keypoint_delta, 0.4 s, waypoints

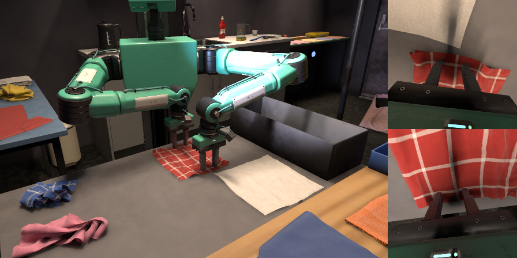R -65 520 1050, 0 100 2, -83 1 -56, 40. L 44 520 878, -1 100 0, -83 -1 -56, 40. Base. Camera 534, -1 40 92, 100 2 0

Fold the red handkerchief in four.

R500504500 L501503500 B500500500
